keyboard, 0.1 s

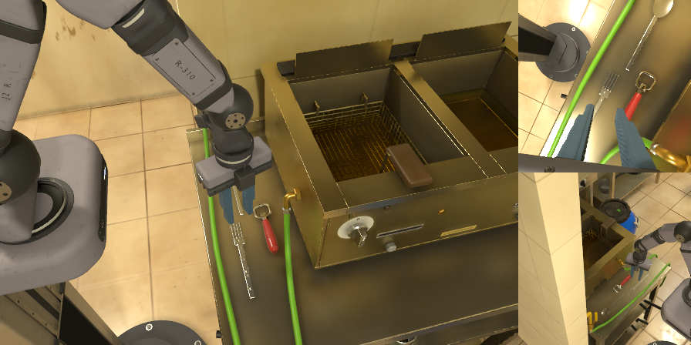R -53 647 458, -1 100 0, 85 1 53, 33. Camera 774, -1 75 66, 100 2 0

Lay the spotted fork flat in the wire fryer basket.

> d1 f14 s9 e4
